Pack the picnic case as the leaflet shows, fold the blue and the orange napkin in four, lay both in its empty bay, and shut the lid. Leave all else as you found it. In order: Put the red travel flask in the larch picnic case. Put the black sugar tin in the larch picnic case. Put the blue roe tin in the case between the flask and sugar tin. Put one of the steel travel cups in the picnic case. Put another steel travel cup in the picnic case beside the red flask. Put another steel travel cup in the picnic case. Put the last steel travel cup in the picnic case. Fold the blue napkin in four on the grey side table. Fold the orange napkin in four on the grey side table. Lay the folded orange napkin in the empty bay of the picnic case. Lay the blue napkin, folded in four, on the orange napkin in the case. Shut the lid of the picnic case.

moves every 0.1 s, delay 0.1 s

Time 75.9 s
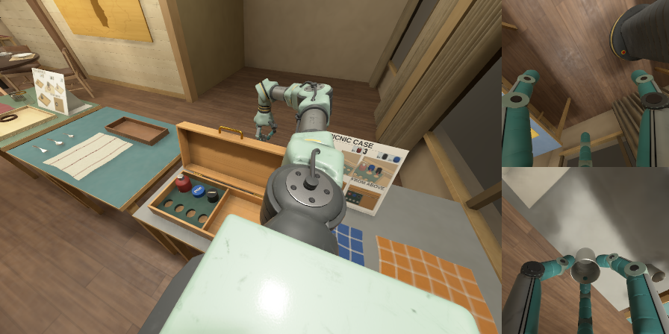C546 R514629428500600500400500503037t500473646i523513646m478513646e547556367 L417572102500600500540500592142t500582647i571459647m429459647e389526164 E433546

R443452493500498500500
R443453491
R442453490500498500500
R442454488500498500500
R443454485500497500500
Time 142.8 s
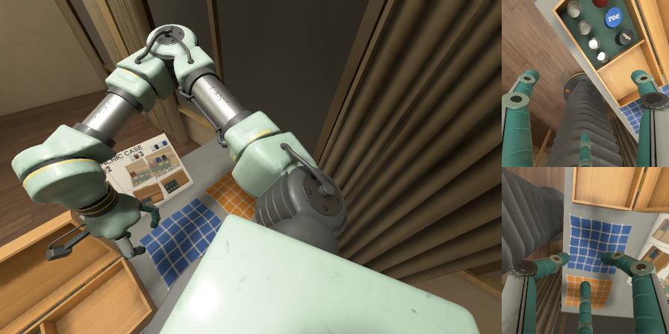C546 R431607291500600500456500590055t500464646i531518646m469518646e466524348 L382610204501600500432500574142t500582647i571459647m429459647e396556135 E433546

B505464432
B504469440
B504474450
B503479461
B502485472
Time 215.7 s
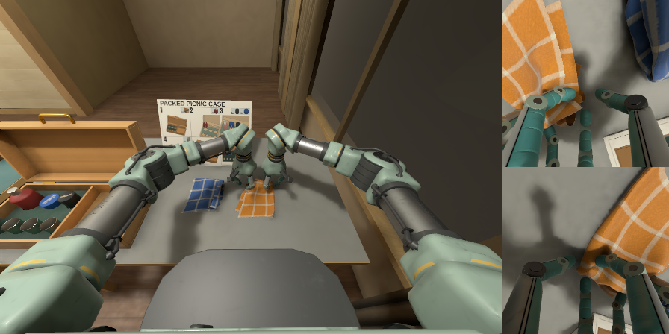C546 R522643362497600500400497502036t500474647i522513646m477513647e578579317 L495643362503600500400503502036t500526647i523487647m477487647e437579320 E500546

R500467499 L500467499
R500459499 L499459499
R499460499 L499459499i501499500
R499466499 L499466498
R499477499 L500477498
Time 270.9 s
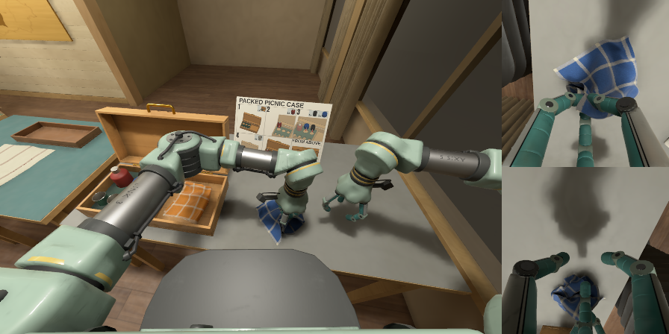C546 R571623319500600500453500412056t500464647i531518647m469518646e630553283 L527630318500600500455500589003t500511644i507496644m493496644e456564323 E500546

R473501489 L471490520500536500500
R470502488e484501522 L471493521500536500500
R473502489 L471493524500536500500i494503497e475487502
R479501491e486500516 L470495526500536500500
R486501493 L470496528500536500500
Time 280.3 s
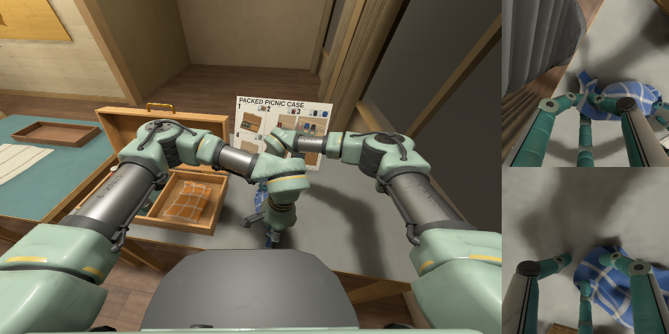C546 R522645360500600500482500402048t500468647i528516646m473516646e577567320 L517623302500600500420500560002t500511644i507496644m493496644e451560324 E500546

R499505499
hold
Ri500500502
Rt500502500i499500502m501499501
Rt500503499i498499500m502498499
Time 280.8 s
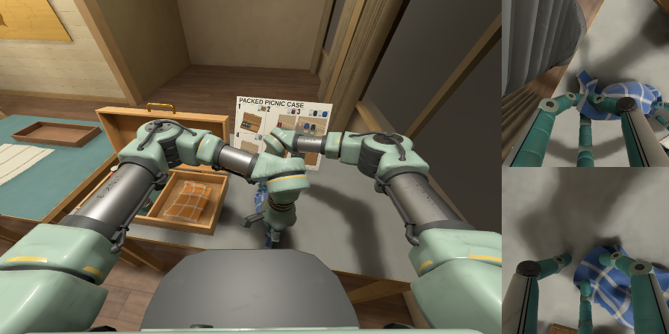C546 R522645360500600500482500402048t500468647i528516646m473516646e577567321 L517623302500600500420500560002t500511644i507496644m493496644e451560324 E500546

R499504498t500503500i501501501m501499500
R499504497t500502499i498499500m502498499
Rt500505499i494497500m506497499
Rt500503500i498499501m503499501
R499503497t500503501i495498502m502499501
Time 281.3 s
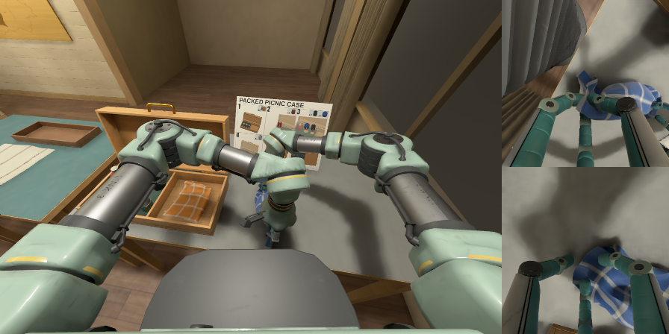C546 R522645360500600500482500402040t500473646i526514645m477513645e577567320 L517623302500600500420500560002t500511644i507496644m493496644e451560324 E500546

R499503497t500502501i499500502m502499501
R499504497t500504501i498500502m503499501
R499504497i497499501m503499501
R499504496t500504500m503498501
Rm503498500
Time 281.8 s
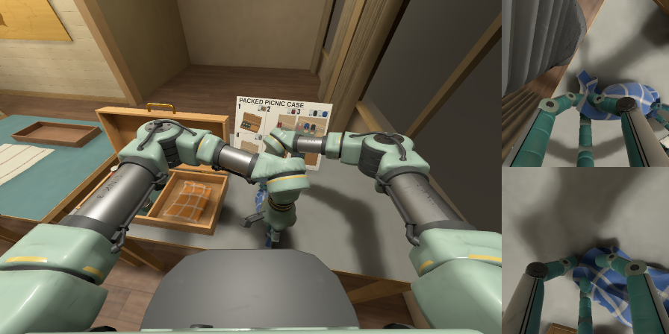C546 R522645359500600500482500402032t500477647i523512645m480511646e577567321 L517623302500600500420500560002t500511644i507496644m493496644e451560324 E500546

R500505496t500504499i497500501m504498500
Ri498500501
R500505496t500504500i495498502m504499501
Rt500501500i500501501m501500500
R499505496t500505498i496499499m505498498
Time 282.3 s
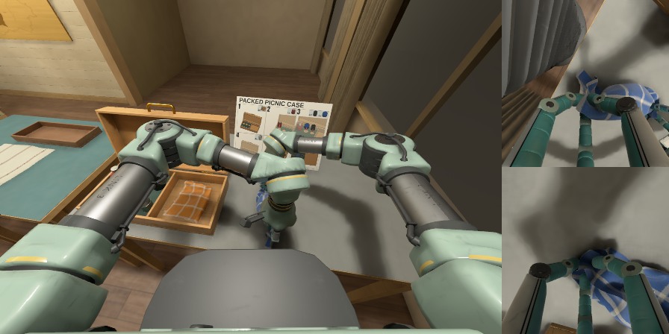C546 R522645358500600500482500402021t500482646i518509645m485508646e578567320 L517623302500600500420500560002t500511644i507496644m493496644e451560324 E500546

Rt500509496i492497496m510495495
hold
R499503497
Ri496499500
R499502496i497499500
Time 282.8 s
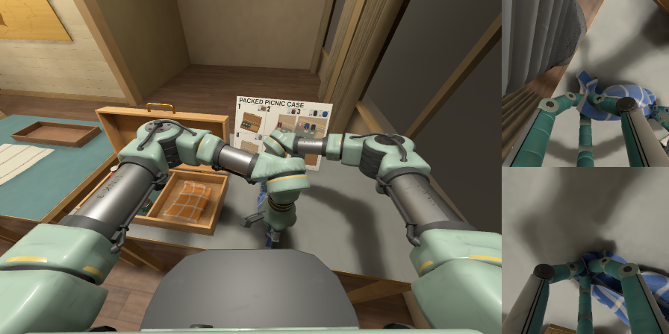C546 R522646358500600500482500402006t500490643i512506642m492504642e578567320 L517623302500600500420500560002t500511644i507496644m493496644e451560324 E500546

Ri497499500m503499499
R499502496t500502500
hold
R499502496t500503499i497499500m504499499
hold
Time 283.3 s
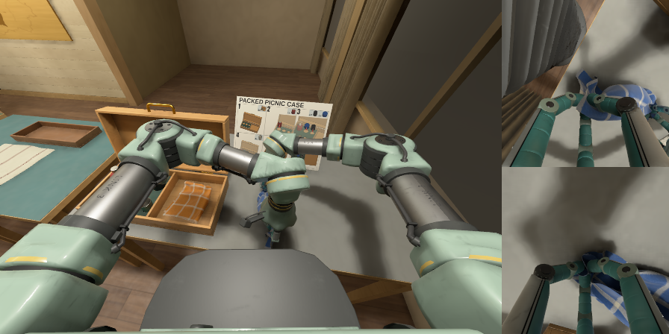C546 R521646357499600501482500402005t500490644i511505642m492503643e578567320 L517623302500600500420500560002t500511644i507496644m493496644e451560324 E500546

hold
Rt500504499i496499499
Rm504499498
hold
Rm505498498
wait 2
Rt500504498
R500501497
R500496497
R500489497 L499498500
R500480499 L498495500
R498471502i496498499 L496491500
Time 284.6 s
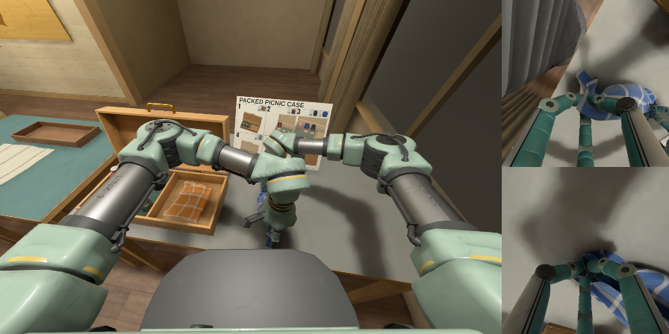C546 R522645356500600500482500402004t500490644i510506643m493504643e579567320 L517623302500600500420500560002t500511644i507496644m493496644e451560324 E500546

R496461507500499500500 L492487500500501500500
R493452513 L487484501
R491446517500498500500t500505498m505497497 L483482503500502500500
R488444520 L480479504
R484445519500498500500 L475475505500502499500
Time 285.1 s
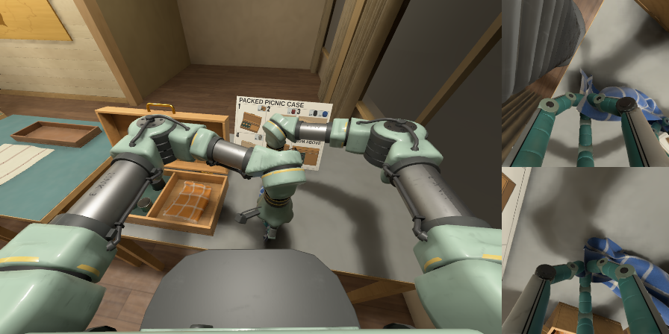C546 R520628361499600500483500401003t500491644i510505643m493504643e576554321 L513618303500600500421500561002t500511644i507496644m493496644e446556324 E500546

R480447518i496498498m506497497 L471471505
R476450516 L468468506
R474453515 L467467506
R474458513 L470470505
R477464511 L474474504
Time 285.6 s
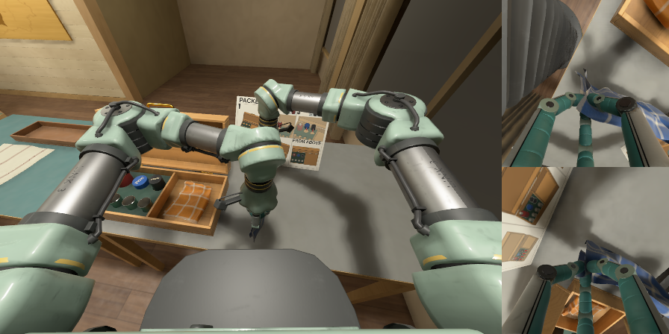C546 R513610368499600500485500401003t500491644i510506643m493504643e567545322 L503608305501600500422501562002t500511644i507496644m493496644e436549323 E500546

R484476506 L483483502500500501500
hold
hold
R501498499
hold
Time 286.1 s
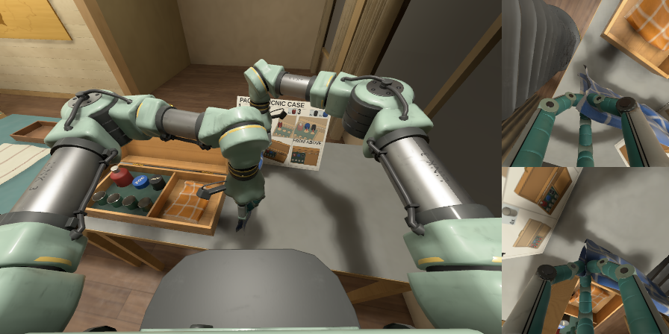C546 R507601371499600500485500401003t500491644i510506643m493504643e559539323 L497601307500600500422500562002t500511644i507496644m493496644e429544322 E500546

hold
hold
hold
L501499499
hold
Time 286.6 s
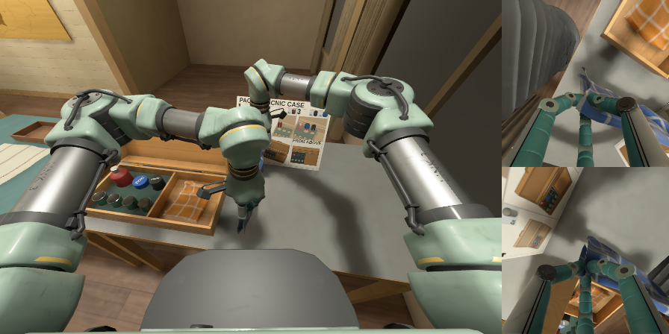C546 R507601371499600500484500401003t500491644i510506643m493504643e559539323 L497601307500600500422500562002t500511644i507496644m493496644e429544322 E500546

hold
hold
hold
hold
hold
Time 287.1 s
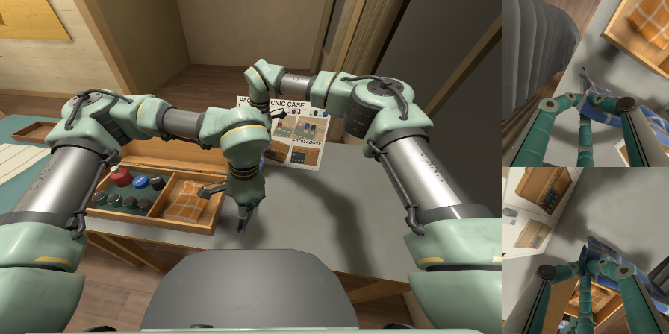C546 R507601371499600500484500401003t500491644i510506643m493504643e559539323 L497601307500600500422500562002t500511644i507496644m493496644e429544322 E500546

hold
hold
R508509497 L508510497
R516520496500499499500 L516521496
R525531495 L524531495
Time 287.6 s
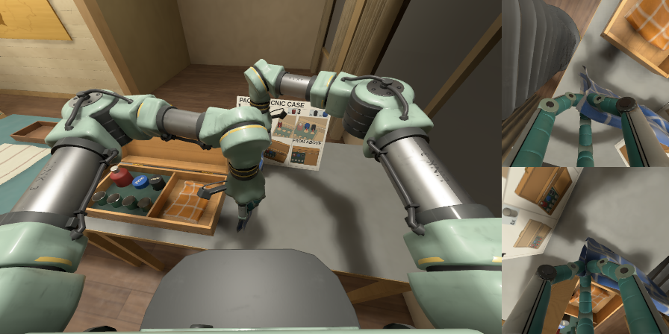C546 R508602371499600500485500401003t500491644i510506643m493504643e561540323 L498603307500600500422500562002t500511644i507496644m493496644e431546322 E500546

R530535495 L529534495501501500500
R533534495 L532533494
R534532494 L534531493
R536530493 L536530493
R537529492 L537528493
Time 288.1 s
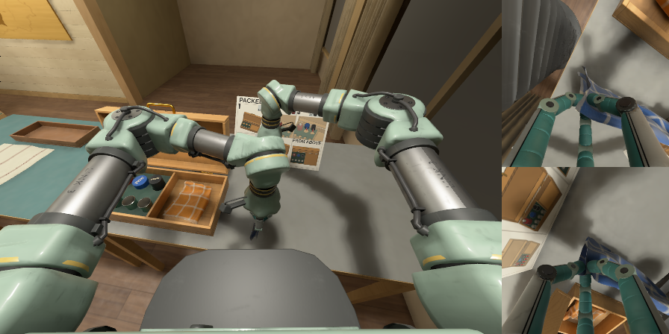C546 R518615369500600500485500401003t500491644i510506643m493504643e570547322 L508615305500600500422500563002t500511644i507496644m493496644e441553324 E500546

R538528493 L537529493
R537528493 L537529493
R536529493 L536530493
R535530493 L536530493
R536530493 L536529493
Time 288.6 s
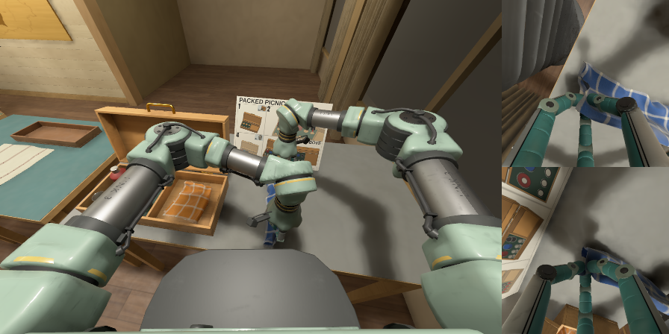C546 R534628367500600500485500401003t500491644i510506643m493504643e585555318 L524628303500600500422500563002t500511644i507496644m493496644e459564322 E500546

R537528493 L536528493
R538526493 L537526493
R538524493 L538524493
R536521493t500499500i500500499m501500499 L536521494t500501500i499500499m501500499
R531516494t500490501i507504502m492505502 L531517494t500509502i508495502m492495502
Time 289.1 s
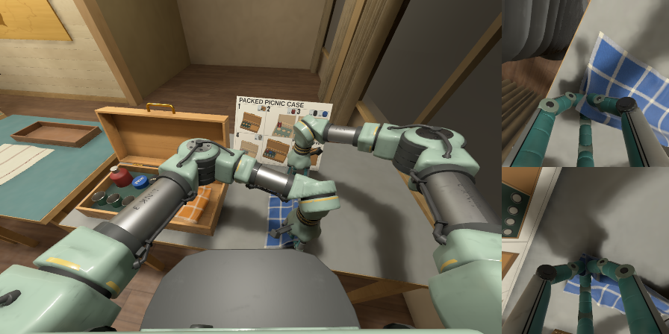C546 R548639365500600500485500401003t500491644i510506643m493504643e594560315 L538639301500600500422500563002t500511644i507496644m493496644e471571319 E500546

R521510495t500484502i512507503m485508503 L520510496t500514503i515491503m485491503
Rt500485502i512507503m485508503 Lt500513502i515491503m485491503
hold
Ri504502501 L499499499i504498500m496497500
Lm499499500
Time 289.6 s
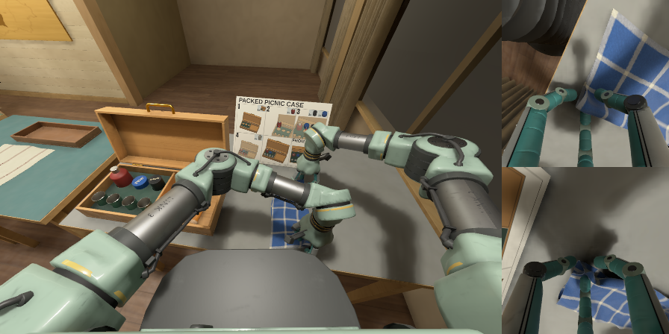C546 R556643364500600500485500401033t500475646i521512646m479512646e599563312 L546643299500600500422500563034t500525647i521488647m479488647e478574315 E500546

hold
hold
R499484498500502500500t500492500i508504500m493504500 L498485500500499500500t500508500i507496500m493496500
R499471495500507500500t500486500i512507500m488507500 L496472503500498500500t500514500i512493500m488493500
R498464487500519500500 L491465511500495500500
